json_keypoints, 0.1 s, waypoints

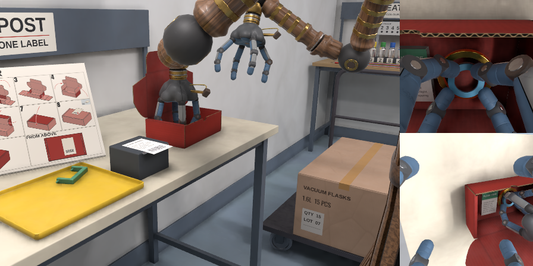R 548 -205 1059, 0 34 -94, 71 66 24, 159, tips 0 -89 179, 89 0 179, 0 89 179, -89 0 179. L 660 31 880, 0 -1 -100, -73 69 0, 38, tips 0 21 177, 25 -1 177, 3 -36 178, -35 2 178. Base. Camera -103 1083 1264, 52 -80 -29, -84 -54 0
{"right": {"points": [548.0, -246.5, 1171.8, 484.1, -264.6, 1037.6, 610.9, -146.0, 1080.5], "thumb": [0.0, -89.2, 179.2], "index": [89.0, 0.0, 179.3], "middle": [0.1, 89.2, 179.4], "ring": [-88.9, 0.2, 179.4]}, "left": {"points": [660.0, 32.1, 1000.1, 639.0, 51.3, 880.0, 680.8, 11.6, 880.2], "thumb": [0.0, 21.4, 176.6], "index": [24.8, -0.5, 177.4], "middle": [2.5, -35.9, 177.9], "ring": [-35.4, 2.2, 178.3]}, "base": [0.0, 0.0, 0.000]}

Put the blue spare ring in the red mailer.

{"right": {"points": [547.7, -245.7, 1172.0, 483.8, -264.2, 1037.9, 610.9, -145.4, 1080.6], "thumb": [0.0, -89.3, 179.2], "index": [89.4, 0.0, 179.2], "middle": [0.1, 89.6, 179.4], "ring": [-89.3, 0.2, 179.3]}, "left": {"points": [659.9, 30.7, 1024.6, 636.8, 52.9, 904.7, 683.2, 8.9, 904.6], "thumb": [0.0, 24.8, 176.6], "index": [28.7, -0.5, 177.4], "middle": [2.7, -39.4, 177.9], "ring": [-38.5, 1.3, 178.4]}, "base": [-0.4, -0.4, 0.000]}
